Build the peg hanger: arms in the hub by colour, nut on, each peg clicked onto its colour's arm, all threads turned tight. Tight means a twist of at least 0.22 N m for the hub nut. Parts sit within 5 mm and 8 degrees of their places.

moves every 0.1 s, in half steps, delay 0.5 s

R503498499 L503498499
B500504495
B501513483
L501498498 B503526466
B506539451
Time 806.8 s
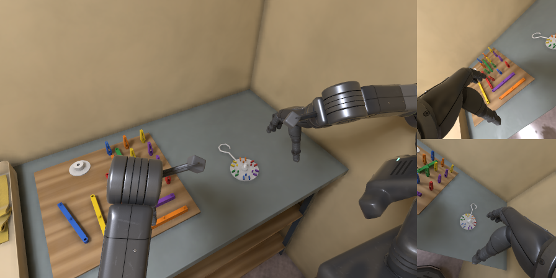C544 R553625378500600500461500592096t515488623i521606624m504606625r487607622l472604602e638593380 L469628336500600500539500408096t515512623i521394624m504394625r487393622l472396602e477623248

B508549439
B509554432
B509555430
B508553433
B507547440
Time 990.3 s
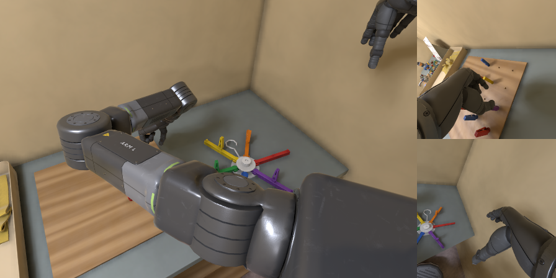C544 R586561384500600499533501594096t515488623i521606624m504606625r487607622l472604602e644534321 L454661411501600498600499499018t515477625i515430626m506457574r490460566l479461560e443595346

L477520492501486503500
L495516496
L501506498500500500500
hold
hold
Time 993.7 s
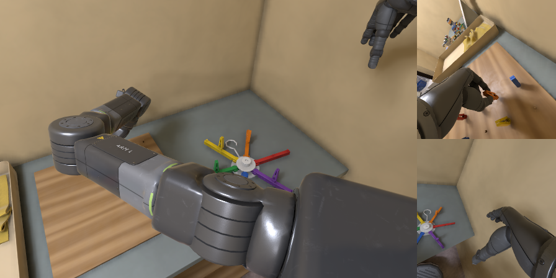C544 R586561384500600499533501594096t515488623i521606624m504606625r487607622l472604602e644534321 L425668403500600500586500551001t515466624i517443626m506456569r490460561l479460555e440594342

L654496562502580501500t502488496m500499498r500499499l500499499e536512546
L655498560500580500500e541512548
L655498560500580500500
L651498559501580498500r499499499
L651498561503580499500
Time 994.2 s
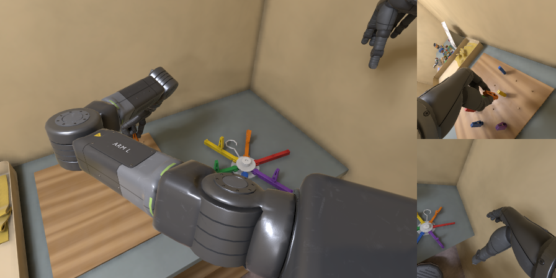C544 R586561384500600499533501594096t515488623i521606624m504606625r487607622l472604602e644534321 L447652412499600500599501514001t515466625i516443625m506456565r490459557l478459552e442592344

L652496561503580499500
L652498561503578499500
L652498561503580499500e570506549
L652498561503580499500e573502546
L649498560503578499500
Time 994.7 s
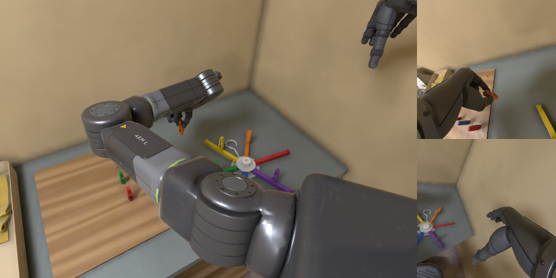C544 R586561384500600499533501594096t515488623i521606624m504606625r487607622l472604602e644535321 L484652428499600500586501449001t515466624i516443626m507455563r490458556l478458551e453596356

L638510555501572498500
L615528546501560498500
L584546533501544498500
L550562520501526498500
L523562508501512498500
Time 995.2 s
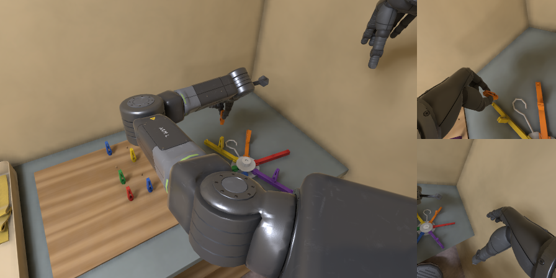C544 R586561384500600499533501594096t515488623i521606624m504606625r487607622l472604602e644534321 L520652443500600501536501407001t515466624i516443626m507455563r490457556l478458551e469599368

L506550501
L501528498
hold
hold
hold
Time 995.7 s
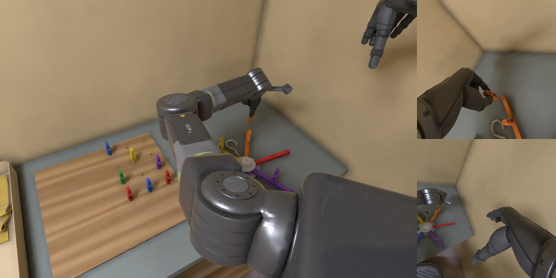C544 R586561384500600499533501594096t515488623i521606624m504606625r487607622l472604602e644534321 L546660453500600501491501400001t515466624i516443626m507455563r490457556l478458551e486603374

hold
hold
L499498497
hold
L499498497
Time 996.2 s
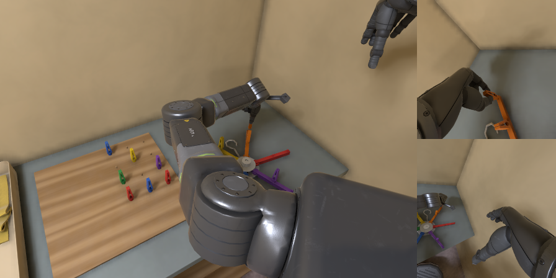C544 R586561384500600499533501594096t515488623i521606624m504606625r487607622l472604602e644534321 L547667454501600501489501401001t515466624i516443626m507455563r490457556l478458551e488606374

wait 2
L499498497500502500500
L497498496499502497500
L497504496497502496500
L497508496
L499512497
L501512498e504500502
L501516498
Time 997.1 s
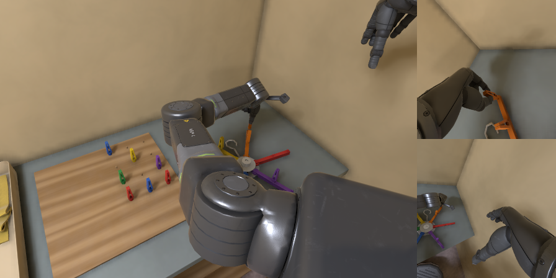C544 R586561384500600499533501594096t515488623i521606624m504606625r487607622l472604602e644534321 L546667454501600501489501401001t515466624i516443626m507455563r490457556l478458551e487607374

L500518496
L498522495500500500500
L498524495
L498524495
hold
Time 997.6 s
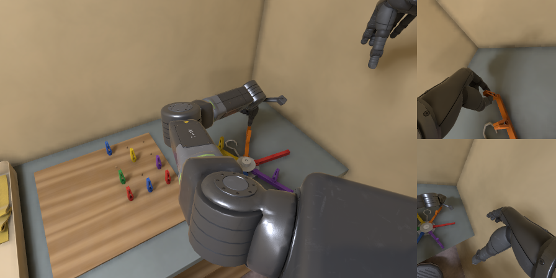C544 R586561384500600499533501594096t515488623i521606624m504606625r487607622l472604602e644534321 L546670454503600500488500401001t515465624i516443626m507455563r490457556l478458551e487607373

L500514496
hold
hold
L498516495t503485496i502514495
L498518495t503485495i503515494
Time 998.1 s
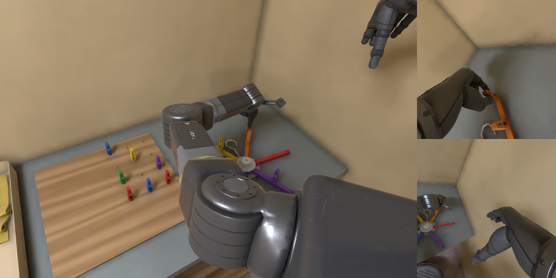C544 R586561384500600499533501594096t515488623i521606624m504606625r487607622l472604602e643535321 L546672454504600501488501401001t516465624i516443625m507455563r490457556l478458551e487608373

L498524495
L496530494
L496534494t500484495i501515494
L496538494
hold
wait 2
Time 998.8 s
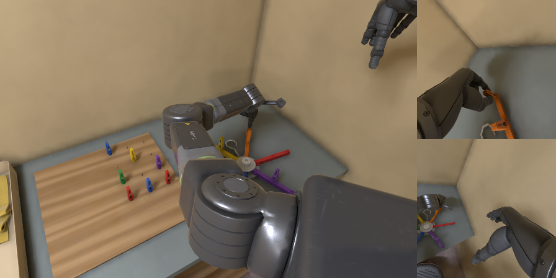C544 R586561383500600499533501594096t515488623i521606624m504606625r487607622l472604602e643535321 L546672454504600501489502401001t516466624i518443625m507455563r490457556l478458551e488608373

L498516495
hold
hold
hold
hold
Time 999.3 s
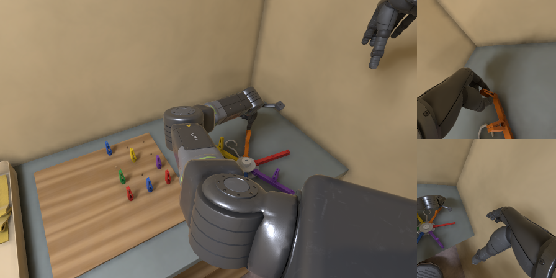C544 R586561384500600499533501594096t515488623i521606624m504606625r487607622l472604602e643535321 L546675454504600501488501401003t514467624i516443625m507455563r490457556l478458551e488610373

L498510495
L499506497
L499502497
L501498498
L504498497500502500500t504482494
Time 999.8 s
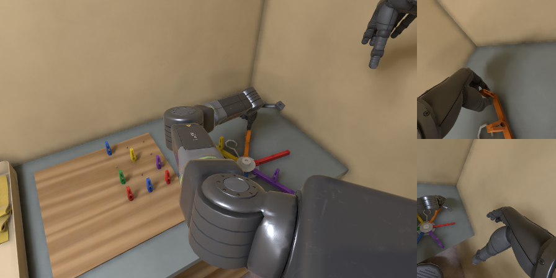C544 R586561384500600499533501594096t515488623i521606624m504606625r487607622l472604602e643535321 L546675454504600501488501401003t514467625i516443625m507455563r490457556l478458551e488610373

L505498498500504500500t503486496i502512496
L506498496500504500500t501495499i501504499
Lt500501500i500499500
Lt500501500i500499500
L502492496t500499500i500501500
L499474497t500499500i500500499
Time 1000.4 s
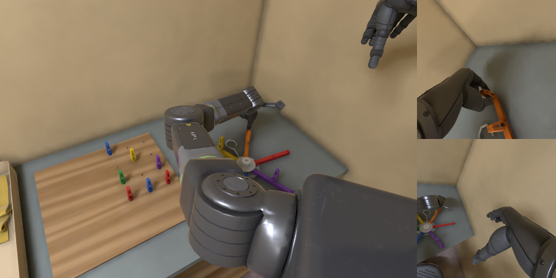C544 R586561384500600499533501594096t515488623i521606624m504606625r487607622l472604602e643535321 L546675454503600500488500401003t514467625i516443625m507455563r490457556l478458551e488610373

L494450495500496500500t500503499i499497499
L475432488500486500500t500509499i499489499m500501504r500500503l500501503
L449428476500470500500t500508499i499489500r500501503e450466494
L415448464500450500500t501505500i500493501m500501508r500502507l501502506
L388472451499432502500t501501500r500501504
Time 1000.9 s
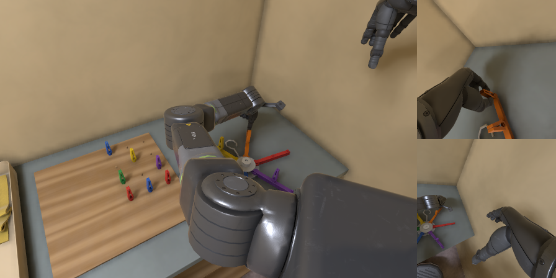C544 R586561384500600499533501594096t515488623i521606624m504606625r487607622l472604602e643535321 L547675454503600500486500401006t514469625i516441626m507455563r490457556l478458551e488610373

L365490445499420502500m500500503r500500504l500500503
L357496441499414502500t500499500m500500502r500500502l500500502
L354500439497412501500m500500502r500500502e439492465
L352500439497408501500r500500502l501501502e447486468
L352498439496410503500m500500502r500500502l501500501e451488468
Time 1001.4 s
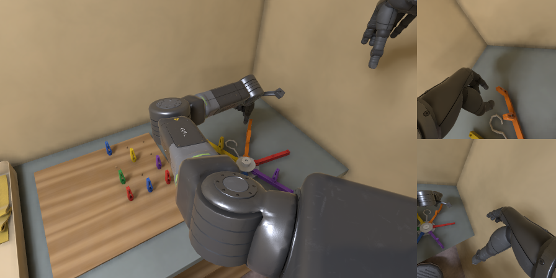C544 R586561384500600499533501594096t515488623i521606624m504606625r487607622l472604602e643534321 L538662450504600501504501400018t514477624i515431625m507457567r490459560l478460554e479604372

L352500439496410503500l501500501e456492468
L350498438497410501500r500501501
L350500438497408501500
L350498438497410501500
L352500439497410501500
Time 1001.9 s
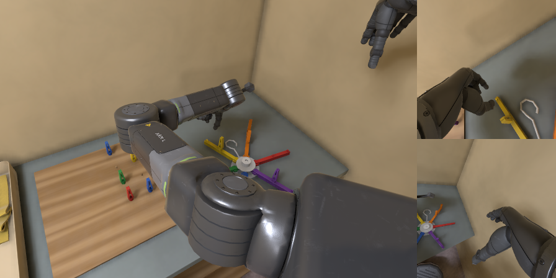C544 R586561384500600499533501595096t515488623i521606624m504606625r487607622l472604602e644534321 L504661437502600502568500427017t515476624i515430626m507457572r490459564l478461559e462602363

L359498442497416501500
L373498446498422499500
L401500457498440499500
L429504468498456499500
L464514483499476502500
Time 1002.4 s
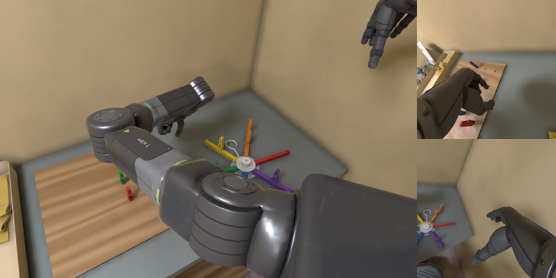C544 R586561384500600499533501594096t515488623i521606624m504606625r487607622l472604602e644535321 L471661424500600502599500485017t515476624i515430626m507457574r490460566l479461559e451600354

L485520490
L500516496
L502506496500500500500
hold
L501496498
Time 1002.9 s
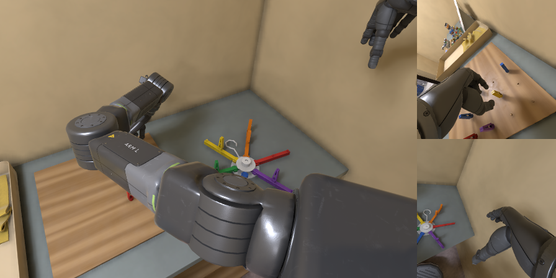C544 R586561384500600499533501594096t515488623i521606624m504606625r487607622l472604602e644535321 L440662412501600500588499548017t515476624i515430626m507457574r490460566l479461559e446598349

hold
L503498499
L504504500
L504514500
L503528499
L503534499t500496500i500506500e508508506
